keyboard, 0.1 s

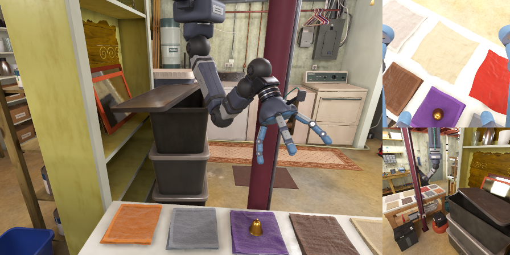R 268 256 512, 26 78 -57, -87 44 20, 150, tips 0 -86 147, 86 0 147, 0 85 147, -86 0 146. Base. Camera 677, 0 35 94, 100 0 0

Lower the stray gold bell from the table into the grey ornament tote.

B 7 0 1.4
